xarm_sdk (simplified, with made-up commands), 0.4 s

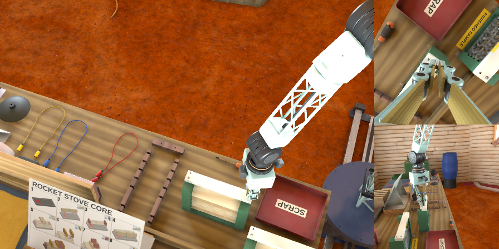R 581 555 261, 0 0 -100, -47 88 0, 6. Base. Camera 539 1312 1822, 20 -51 -84, -93 -36 0
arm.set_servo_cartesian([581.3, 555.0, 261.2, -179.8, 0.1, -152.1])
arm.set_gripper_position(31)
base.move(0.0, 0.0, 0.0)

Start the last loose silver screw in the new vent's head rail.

arm.set_servo_cartesian([583.7, 558.2, 258.1, -179.9, 0.0, -152.1])
arm.set_gripper_position(0)
base.move(0.0, 0.1, 0.0)
